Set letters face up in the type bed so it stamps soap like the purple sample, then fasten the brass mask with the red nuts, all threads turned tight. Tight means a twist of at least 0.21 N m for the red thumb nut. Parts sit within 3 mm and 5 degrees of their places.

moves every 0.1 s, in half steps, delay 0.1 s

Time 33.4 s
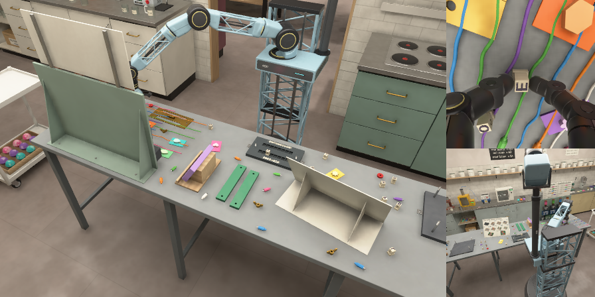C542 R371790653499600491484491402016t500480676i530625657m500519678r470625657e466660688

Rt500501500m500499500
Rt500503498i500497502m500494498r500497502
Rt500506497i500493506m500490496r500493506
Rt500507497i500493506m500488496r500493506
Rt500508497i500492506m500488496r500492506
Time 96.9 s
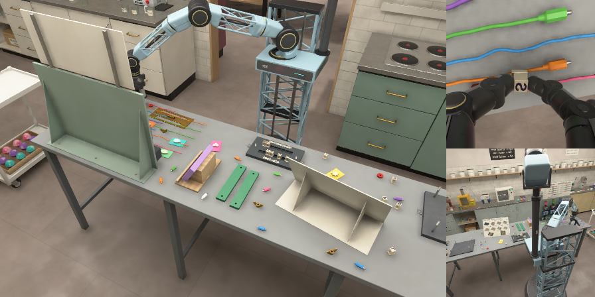C542 R367784688493600505423491563012t500481676i530601674m500516678r470598676e468654688

R573434462500488500500
R603452446500480498500
R618472437500472498500i500499501e559404480
R622486434500468498500e557416483
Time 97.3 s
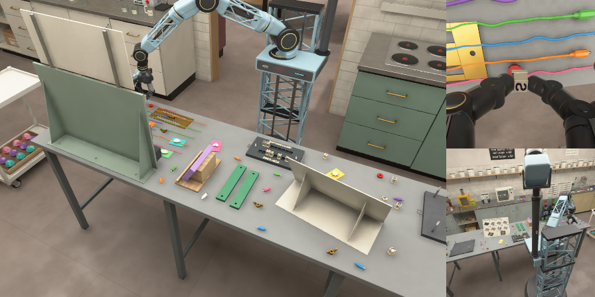C542 R384772680492600504416491554012t500481676i530595675m500516678r470606672e478634684

R624494436500466498500e555428481
R622498434500464498500e553438481
R622500436500464498500e551446482
R622500436500466498500e549450480
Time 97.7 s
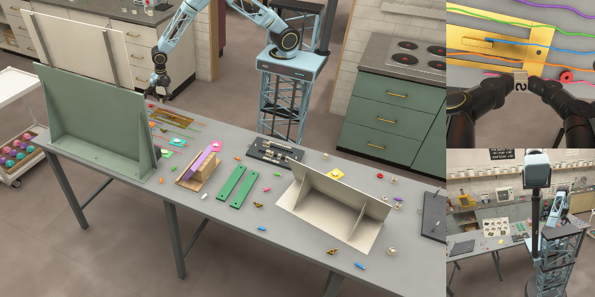C542 R410771665491600502405490530012t500481676i530595676m500516678r470606672e491617680

R622500436500466498500e549456480
R622500434501466496500
R622500436501466496500
R622500438500466498500
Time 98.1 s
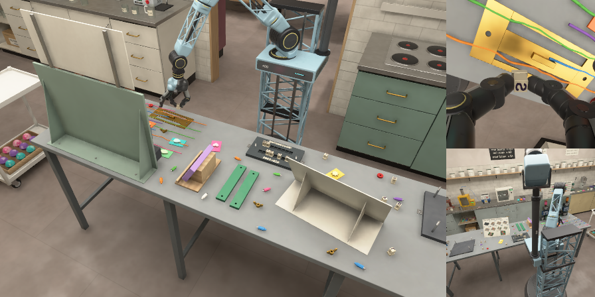C542 R436771651491600501401491505012t500481676i530595676m500516678r470606672e502607675

R622500436500466498500
R622500436500464498500
R622500436500464498500
R622500436500466498500
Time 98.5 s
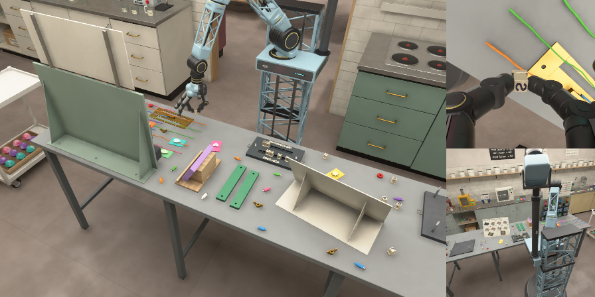C542 R462771638491600498403491479012t500481676i530595676m500516678r470606672e513600668

R622500436500466498500
R620500435498466498500
R620500437498466498500
R622500438500466498500
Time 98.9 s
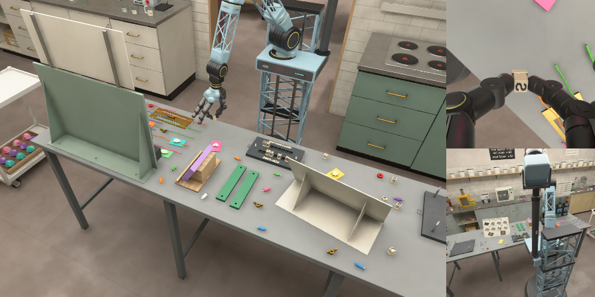C542 R489771623492600496411491455012t500481676i530595676m500516678r470606672e525596659

R622500436500466500500
R620498435500464500500
R620500437500464498500
R620500437500466498500
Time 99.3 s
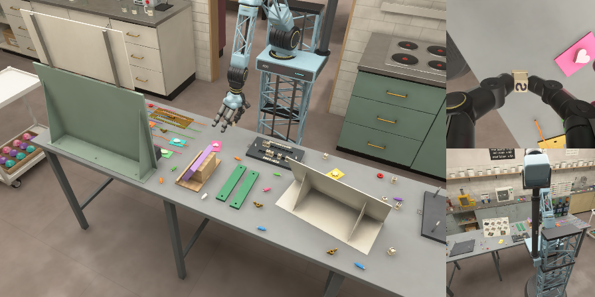C542 R515771610493600494427491433012t500481676i530595676m500516678r470606672e540594650

R622500436500466498500
R622500436500466500500e558502465
R620504435498470500500e559506463
R616506437498474498500
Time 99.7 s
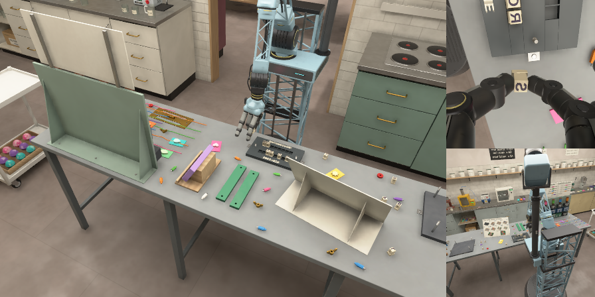C542 R541771596494600493446491417012t500481676i530595676m500516678r470606672e554594641

R606512445500482498500
R587518455500490500500
R555526471
R525530487
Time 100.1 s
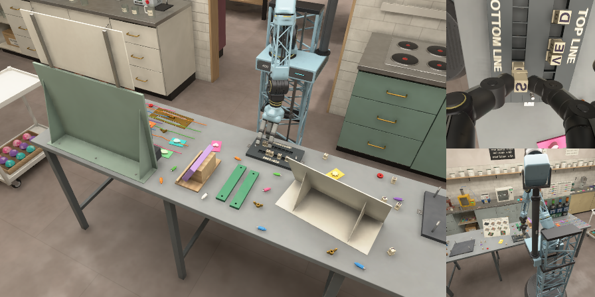C542 R562775585495600493456492411012t500481676i530595676m500516678r470606672e568597632

R505520495
hold
R500500502
hold
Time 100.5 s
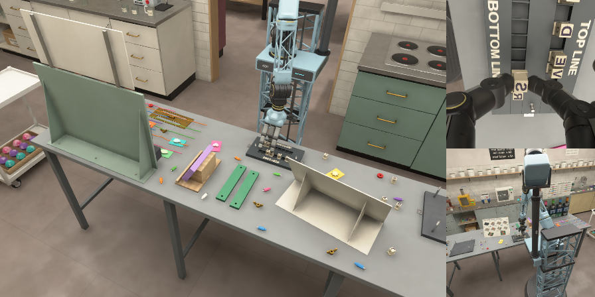C542 R564778584496600493456491411012t500481676i530595676m500516678r470606672e570600628

R500502500498498500500
R498512500498496500500
R498522500500496500500
R498524498
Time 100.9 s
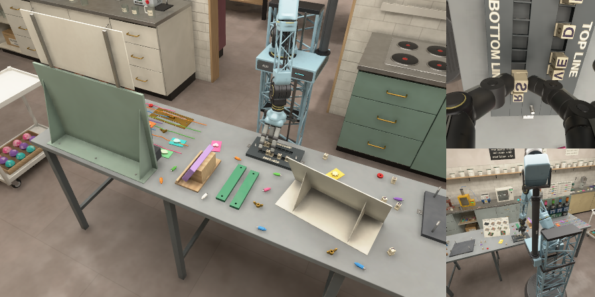C542 R564780584496600492457491410012t500481676i530595676m500516678r470606672e570601627

R500520500
R500514502
R500512500
R500510500
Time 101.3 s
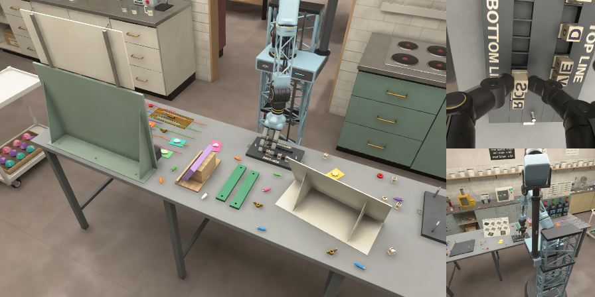C542 R563784584496600492458491410012t500481676i530595676m500516678r470606672e570604623

R500508500
R500508500
R500508500
R500510500
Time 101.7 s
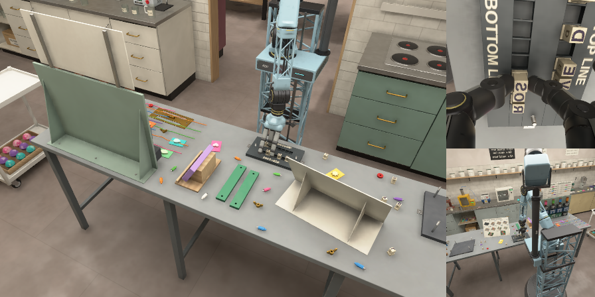C542 R563786583496600492458491410012t500481676i530595676m500516678r470606672e570606621

R500508500
R500506500
hold
hold
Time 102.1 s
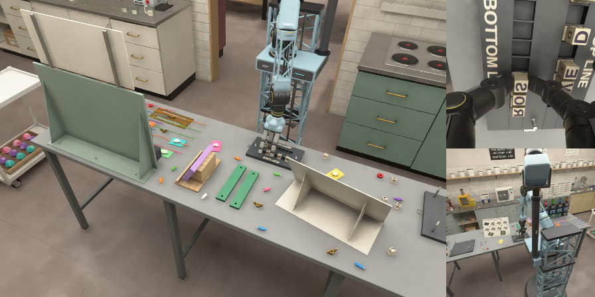C542 R563787583496600492458491410012t500481676i530595676m500517678r470606672e570607620

Rt500505498m500490496r500501499
Rt500502499m500497499r500501500
Rt500499500m500501500
hold
Rt500499500r500501499
Rt500498500m500500499
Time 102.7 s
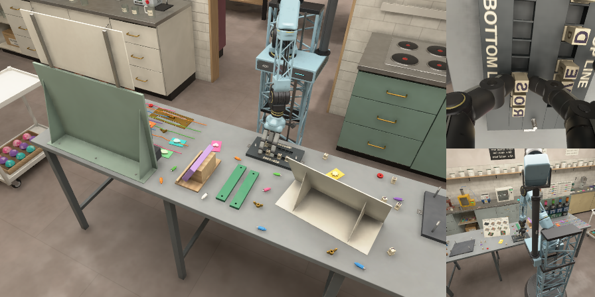C542 R563787583496600492458491410014t500481676i530595676m500519679r470606671e570607620

Rt500496500m500502499
Rt500492500i500510495m500506499r500505497
Rt500491500i500519490m500506500r500512492
Rt500492500i500520488m500504500r500514490
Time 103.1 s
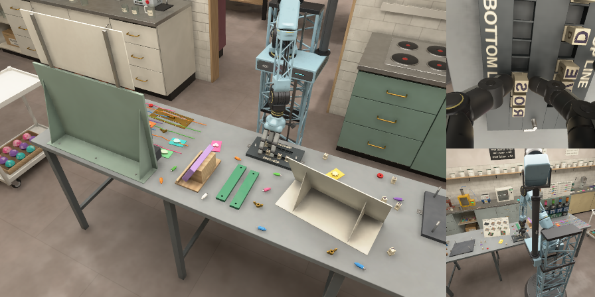C542 R563788583496600492458491410018t500478675i530596676m500520678r470607671e570607620

Rt500493501i500516489
Ri500511491r500507494
R500496502i500510492r500505495
R500482502
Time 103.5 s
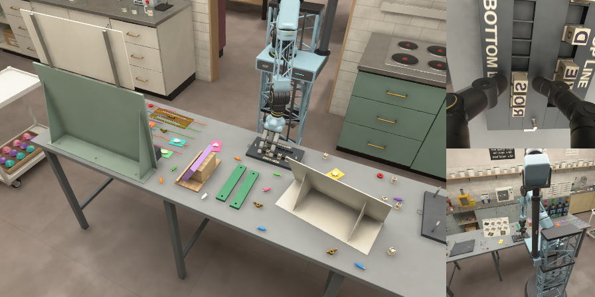C542 R563787583496600492458491410029t500472675i530617663m500524678r470620661e570607620

R504464499t500501500r500505496
R520444492t500504500
R543434482i500501499
R576444467500498500500r500504496
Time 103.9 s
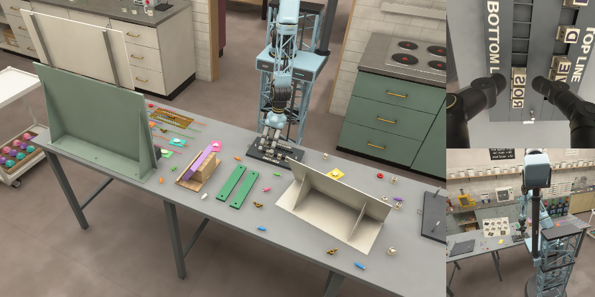C542 R565780583496600492457491410030t500471676i530624658m500524678r470621660e571602626

R606462453r500503497
R624480445r500503497
R629490443502498500500r500504496
R626494445
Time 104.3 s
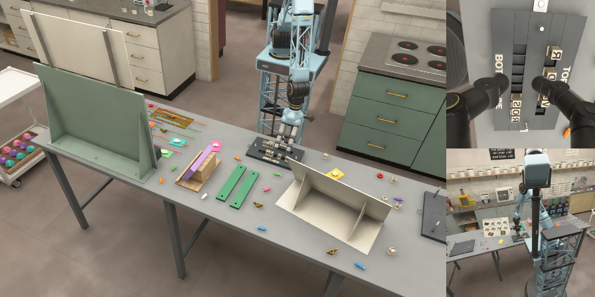C542 R586771574496600492458491410027t500474676i530625657m500524678r470622660e585598629

R626496445e563522481
R626498445498498498500e561526480
R626498445e565528481
R626498445498498500500e567532482
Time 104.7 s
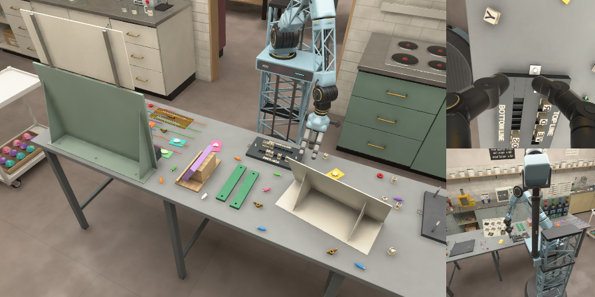C542 R613770562496600492459492409027t500474676i530625657m500524678r470622660e600602625

R626498445
R626498445500498500500
R626498445
R626498445498496500500
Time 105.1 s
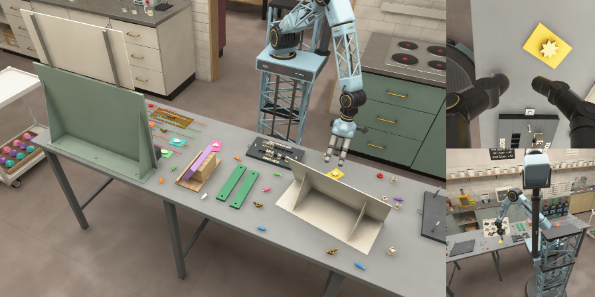C542 R640770550496600493460492409027t500474676i530625657m500524678r470622660e614610621

R626498445
R626498447
R626498445498498498500
R626500445
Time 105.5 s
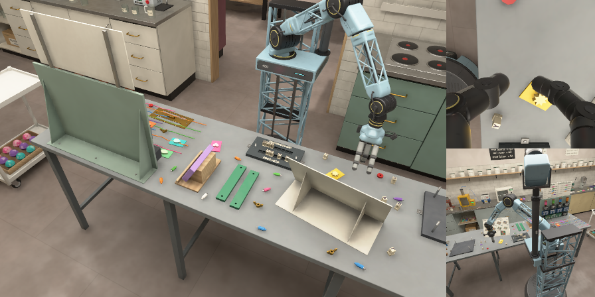C542 R668770538496600493461492408027t500474676i530625657m500524678r470622660e628621617

R624502446
R610508454498498500500
R590512460
R559522474
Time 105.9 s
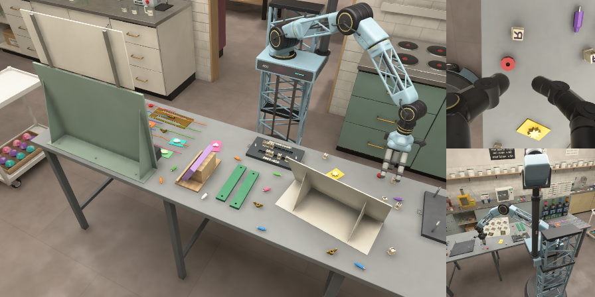C542 R694770527496600493463492408027t500474676i530625657m500524678r470622660e642638612

R527526487
R509518496
hold
hold
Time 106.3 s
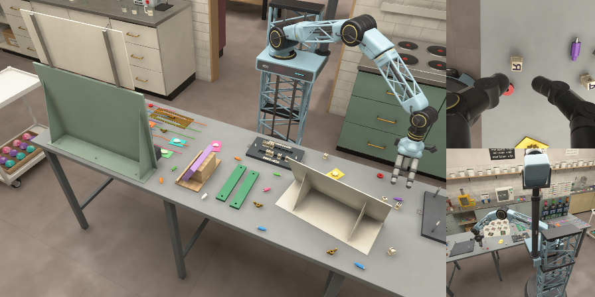C542 R702775523496600492463492408027t500474676i530625657m500524678r470622660e647647610

hold
R498500502
R498504502
R498524502500504500500
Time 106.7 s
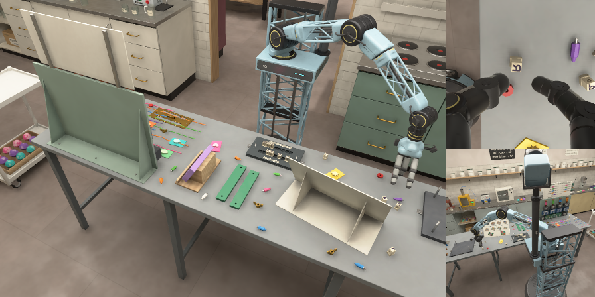C542 R702775523497600492463491408027t500474676i530625657m500524678r470622660e647647610

R498546502500506500500
R498554502
R498550502
R498538502
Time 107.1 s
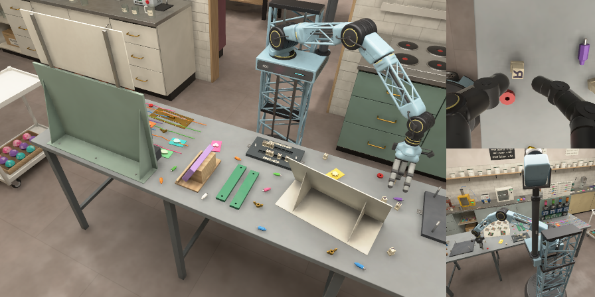C542 R702783523496600492461491409027t500474676i530625657m500524678r470622660e648652609

R500528500
R500518500
R500510500
hold
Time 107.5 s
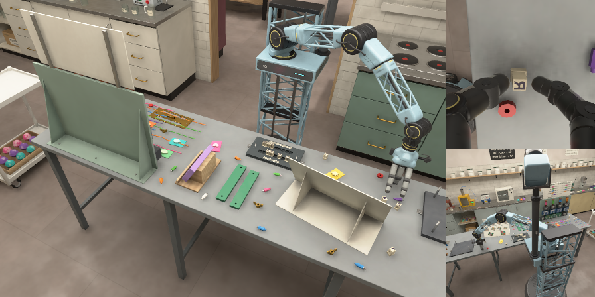C542 R702790523496600492461491409027t500474676i530625657m500524678r470622660e649656608

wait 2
Rt500502500m500499500r500503497
Rt500505500m500496500
Rt500505500
Rt500505500m500496500
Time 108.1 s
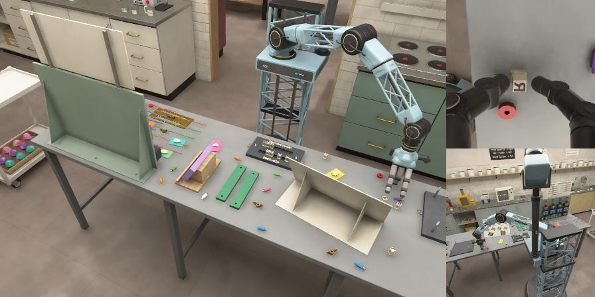C542 R702790523496600492461491409025t500475676i530625657m500523678r470621660e649656608

Rt500505500m500496500
Rt500505500m500496500
Rt500505500m500496500
Rt500501500m500499500
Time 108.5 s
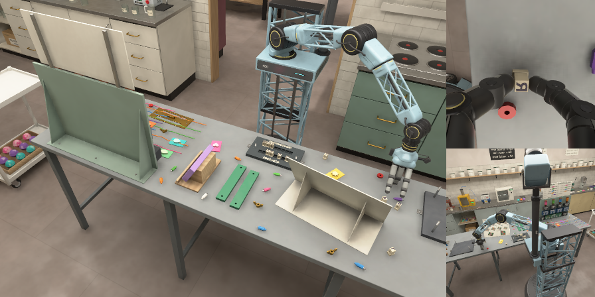C542 R702790523496600492461491409015t500480676i530625657m500519678r470621660e649656608

Rt500503499i500498502m500495498r500502498
Rt500505497i500493506m500490496r500499501
Rt500507496m500488495r500494505
Rt500507497i500492506m500489496r500492506
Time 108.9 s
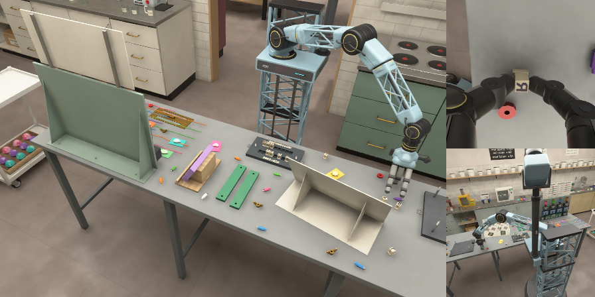C542 R702790523496600492461491409013t500482676i530621660m500518678r470619662e649656608

Rt500508497i500492506m500489496r500492506
Ri500492506r500493505
Ri500492505r500493504
R500496500t500507498i500492505r500494504
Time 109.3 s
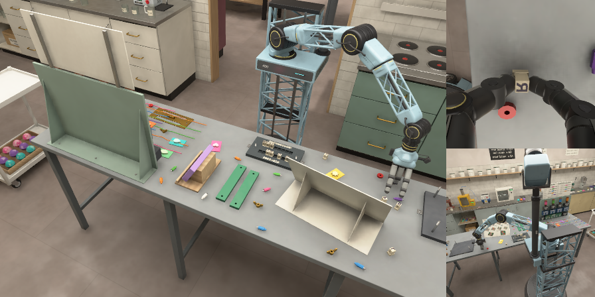C542 R702790523496600492461491409012t500482675i530612667m500518677r470611668e649656608

R500482502i500492505r500495503
R498464502i500492505r500494503
R484440507i500492505r500496502
R462428516i500493503r500496502
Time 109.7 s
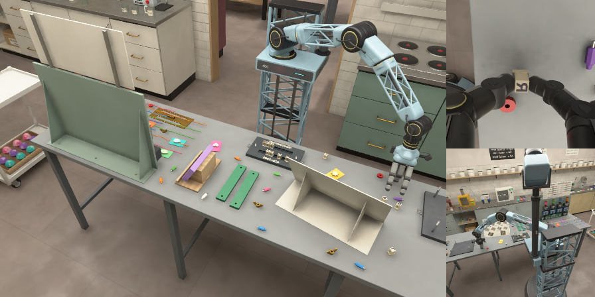C542 R702785524496600492461491409012t500482676i530603673m500518677r470603673e648654608

R428432530500502500500i500496502r500496502
R399450544e437400519
R381470550i500497501
R375484551502502500500r500497501
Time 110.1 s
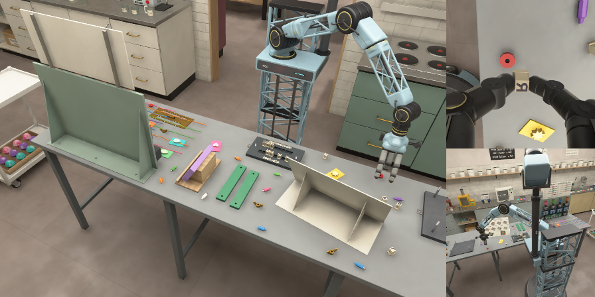C542 R685773531497600491460491409012t500482676i530598675m500518677r470599675e639634613

R374494553
R376498554502502500500
R374498553502502500500r500498501
R374498553
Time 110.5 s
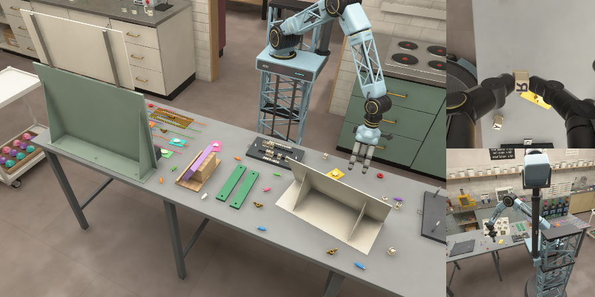C542 R658771542497600491459491409012t500482676i530594676m500518677r470596676e625619617

R374500553502502500500
R376500554
R376500554502504502500
R376498554
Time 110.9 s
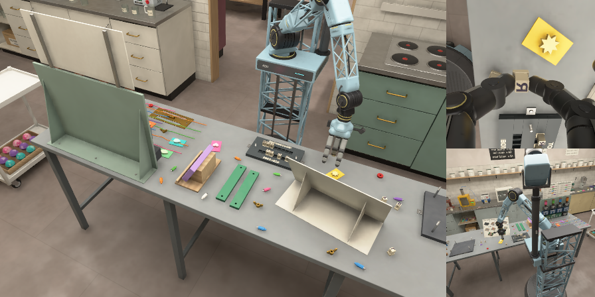C542 R631771554497600491458491410012t500482676i530594676m500518677r470595677e612608621

R376500554
R375500551502502500500
R375504551
R379508550500502500500
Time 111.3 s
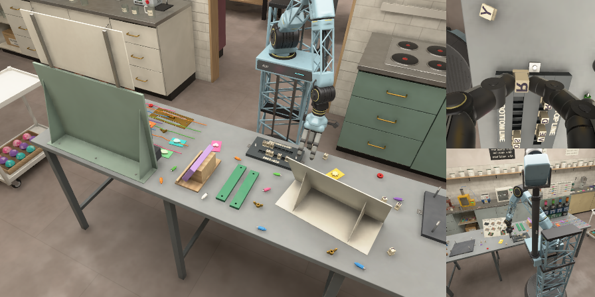C542 R604771565496600492456491411012t500482676i530594676m500518677r470595677e598602625

R394516547
R414520537502502500500
R448528524
R476532509
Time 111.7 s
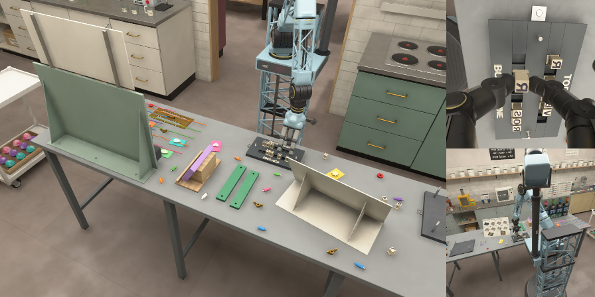C542 R583775574497600492455491411012t500482676i530594676m500518677r470595677e584600626

R493522503
hold
hold
hold
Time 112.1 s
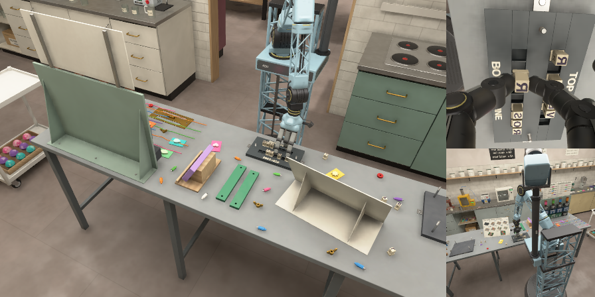C542 R582779575496600493455492411012t500482676i530594676m500518677r470595677e583602623

R500512500500498502500
R500522500500494500500
R502524500500496500500
R498520500
